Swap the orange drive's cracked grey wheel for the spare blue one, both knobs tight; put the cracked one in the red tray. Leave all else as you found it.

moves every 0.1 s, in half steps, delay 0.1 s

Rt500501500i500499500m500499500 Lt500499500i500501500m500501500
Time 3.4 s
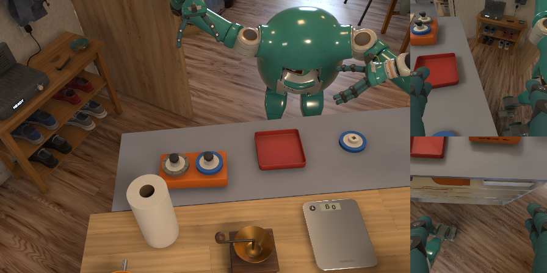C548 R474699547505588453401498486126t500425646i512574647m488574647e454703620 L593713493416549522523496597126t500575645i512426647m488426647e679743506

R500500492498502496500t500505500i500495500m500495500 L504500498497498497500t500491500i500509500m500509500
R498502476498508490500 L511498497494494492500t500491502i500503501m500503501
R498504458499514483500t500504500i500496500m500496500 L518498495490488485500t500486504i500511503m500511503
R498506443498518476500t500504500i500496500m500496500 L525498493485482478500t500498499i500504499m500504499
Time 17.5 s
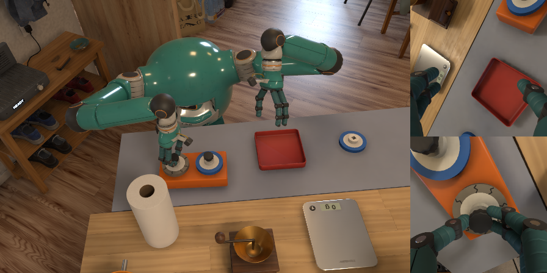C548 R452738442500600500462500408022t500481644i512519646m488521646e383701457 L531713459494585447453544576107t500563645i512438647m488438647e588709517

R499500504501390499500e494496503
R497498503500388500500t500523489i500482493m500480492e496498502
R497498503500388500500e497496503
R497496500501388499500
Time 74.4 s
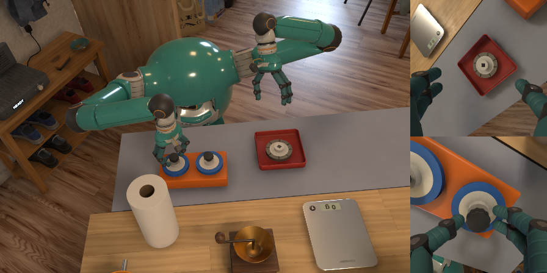C548 R451737442500600500428500430038t500472645i512527646m488527647e382701457 L535711478508588454432539562101t500560645i512442647m488441647e588696533

R500500500499386499500e497496503
R500500500500388500500t500504500i500496500m500496500
R500500500501388499500t500508500i500493500m500492500e500500500
R500502500501386499500t500507498i500495499m500494499e497496503
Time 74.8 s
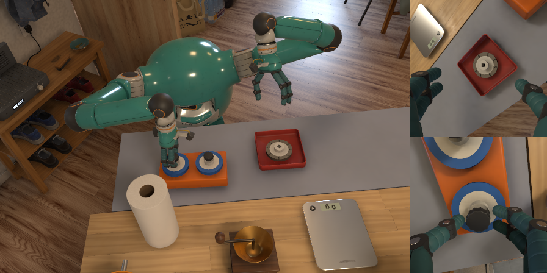C548 R451737442500600500503500400034t500474645i512525646m488526647e382702457 L535711478508588454432539562101t500560645i512442647m488441647e588696533

R500500500500386500500t500502500i500498500m500498500
R499500499500396500500t500499500i500496500m500496500
R500500497500440500500
R500500500500490500500i500496500m500496500
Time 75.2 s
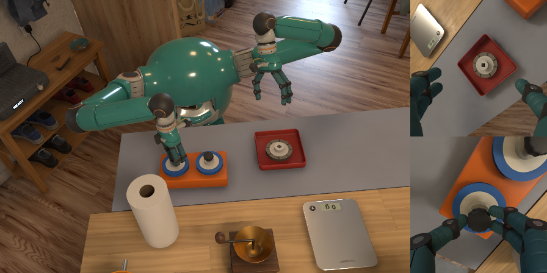C548 R451737442500600500572500430027t500476645i512521646m488520646e383704456 L535711478508588454432539562101t500560645i512442647m488441647e588696533

R501500501500532500500t500509497i500495498m500495498e497488506
R499500501500560500500t500521492i500487495m500487495
R499500501500586500500t500529486i500480491m500479491
R500500500500604500500
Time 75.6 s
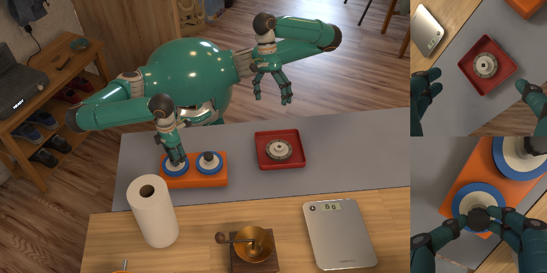C548 R451738442500600500549500413023t500479645i512519646m488518646e382701457 L535711478508588454432539562101t500560645i512442647m488441647e588696533

R501498499500612500500t500527487i500479491m500479491e498478511
R501498499499614501500i500479492
R501498499500614500500
R500498497500614500500e498480511
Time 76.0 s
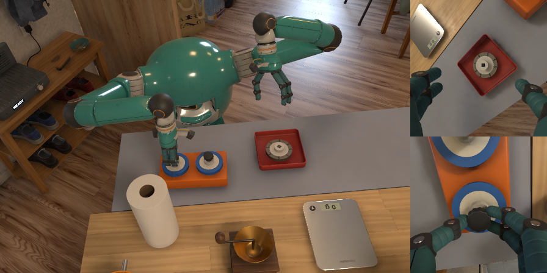C548 R451738442500600500480500402022t500479644i512518646m488517646e382698458 L535711478508588454432539562101t500560645i512442647m488441647e588696533

R500498497500614500500
R500498497499614501500
R500498497500614500500
R500498497500612500500
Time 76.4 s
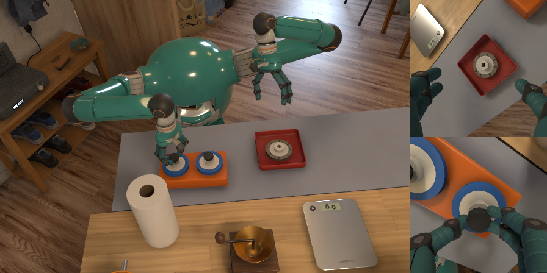C548 R452738442500600500414500449022t500479644i512518646m488517646e381695460 L535711478508588454432539562101t500560645i512442647m488441647e588696533

R499498499500614500500
R497498497499614501500
R497498497499614501500e501478514
R497498497499614501500
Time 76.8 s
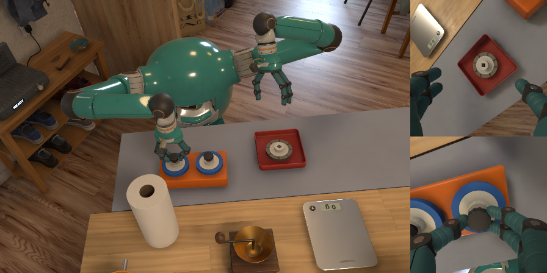C548 R452738442500600500404500529022t500479644i512518646m488517646e381692462 L535711478508588454432539562101t500560645i512442647m488441647e588696533

R497498497500614500500
R497498497500614500500
R496498499500612500500e500498500
R497498500499614501500t500526489
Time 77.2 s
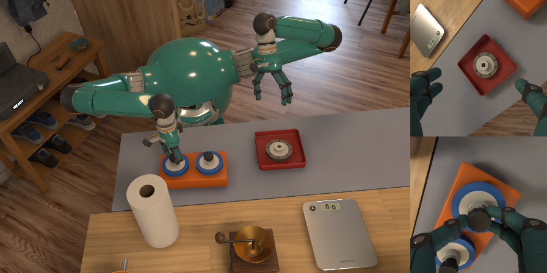C548 R452738442500600500458500591022t500479644i512518646m488517646e382688465 L535711478508588454432539562101t500560645i512442647m488441647e588696533

R497498500500614503500e500504497
R497498500501614501500
R497498500500614500500e499504499
R497498500499614501500t500525489i500480492m500481492
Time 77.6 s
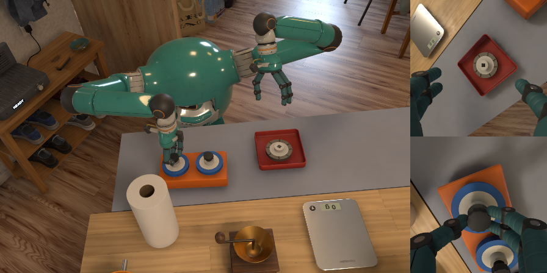C548 R452738442500600500549500587022t500479645i512519646m488517646e381688464 L535711478508588454432539562101t500560645i512442647m488441647e588696533

R497498500499612501500
R499498501500604500500
R499498501500568500500t500524489i500481492
hold
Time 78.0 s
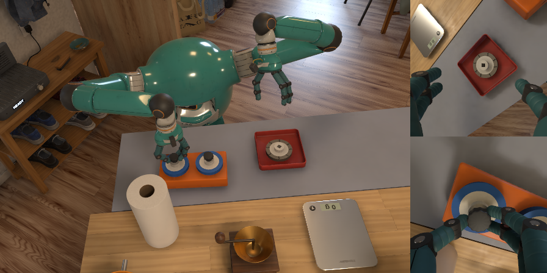C548 R452738442500600500596500529022t500479645i512519646m488518646e382686466 L535711478508588454432539562101t500560645i512442647m488441647e588696533

R499498501500504500500
Rm500482493
Rt500518493i500485495m500486495
R499500501500504500500t500506498i500495498m500495498
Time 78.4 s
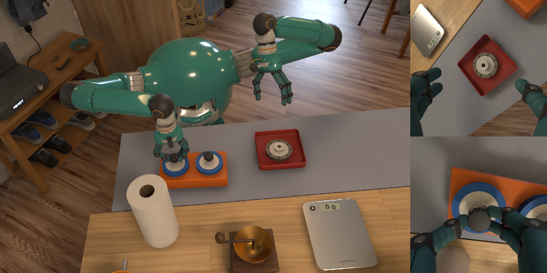C548 R452738442500600500597500524022t500479645i512519646m488518646e382686466 L535711478508588454432539562101t500560645i512442647m488441647e588696533

R499500501500506500500t500499500i500501500m500501500
Rt500498500i500502500m500502500
R500502500500492500500t500497500i500503500m500502500
R500502500500460500500t500496500i500504500m500503500
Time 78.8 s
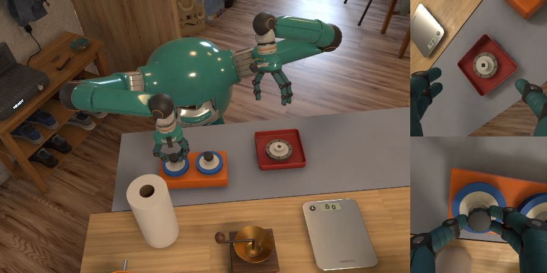C548 R451738442500600500597500524028t500476645i512522646m488521646e381686466 L535711478508588454432539562101t500560645i512442647m488441647e588696533

R500500500500426500500t500494500i500506500m500507500
R500500500500404500500t500497500
R500500500500394500500
R500500500500388500500e501514490
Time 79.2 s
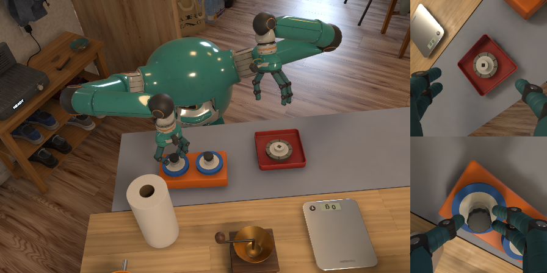C548 R451738442500600500563500578038t500472645i512527646m488527646e381690463 L535711478508588454432539562101t500560645i512442647m488441647e588696533

R500500500500386500500
R501500501500386500500
R500502500500388500500t500499500
R500500500501388499500
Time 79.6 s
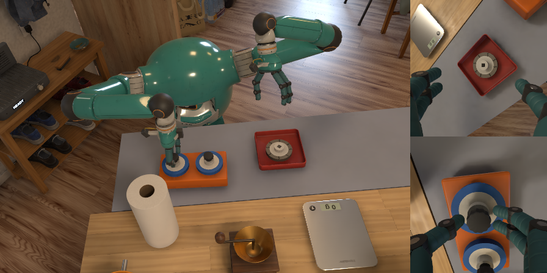C548 R451738442500600500484500599039t500472645i512527646m488527646e381694461 L535711478508588454432539562101t500560645i512442647m488441647e588696533

R500500500501388499500e503514491
R500500500500388500500
R501500501500386500500
R501500501500386500500
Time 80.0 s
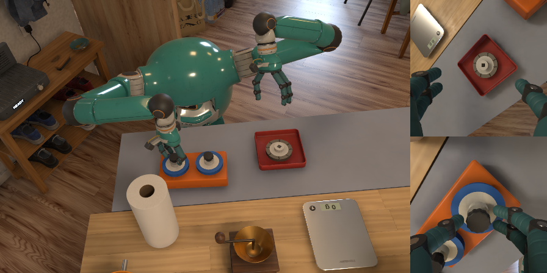C548 R451738442500600500423500564039t500471645i512527646m488527646e381697459 L535711478508588454432539562101t500560645i512442647m488441647e588696533

R501500499500388500500e503516491
R500500500500388500500
R500500500501386499500
R500502500501386499500e499504499
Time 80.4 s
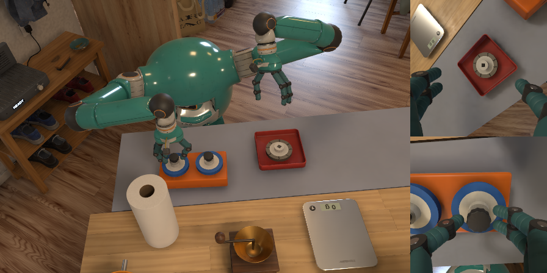C548 R452738442500600500401500485039t500471645i512527646m488527646e382701457 L535711478508588454432539562101t500560645i512442647m488441647e588696533

R500502500500388500500e497494503
R500498500499388499500e499498501
R500500500500386500500e499498501
R499500499501386499500
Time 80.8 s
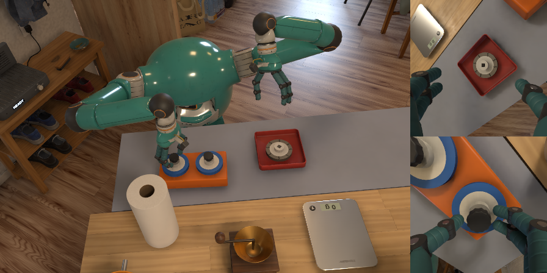C548 R452738442500600500453500412039t500471645i512527646m488527646e382701457 L535711478508588454432539562101t500560645i512442647m488441647e588696533

R500498500501388499500t500503500i500496500m500496500e499504499
R500502500500388500500t500511500i500489500m500489500e500500500
R500500500500386500500t500506500i500496500m500496500e499492504
R500500500500386500500t500507499i500494499m500494499
